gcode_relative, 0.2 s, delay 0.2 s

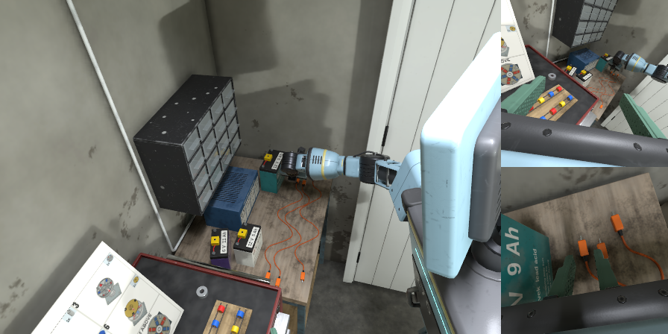R 338 -755 50, -15 -51 -85, -96 28 0, 29. L 480 87 414, 23 -93 -28, -96 -27 12, 110. Base. Camera 397 331 1077, 10 -75 -66, -99 -5 -9

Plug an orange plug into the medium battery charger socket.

T1 G91 G1 X-0.3 Y-7.8 Z-12.3 A0.0 B0.0 C0.2 S24.7
